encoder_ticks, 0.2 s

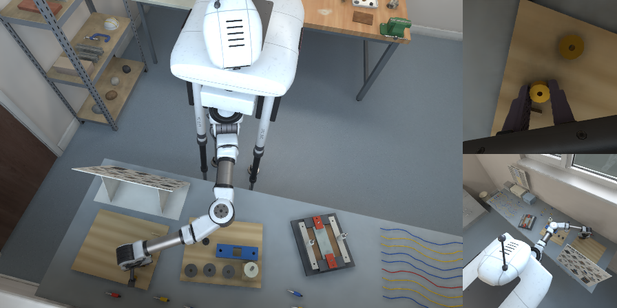R joints -17 84 95 76 95 84 -91, 800 -222 27, 0 0 -100, 51 -86 -1, 24. Torso joints 674. Base. Camera 888 141 1284, -48 -8 -87, -22 98 3
1858,3001,3128,2917,3129,3005,1018,24,674,0,0,2048

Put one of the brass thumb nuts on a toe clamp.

1856,3013,3119,2920,3119,3016,1018,0,674,0,0,2048
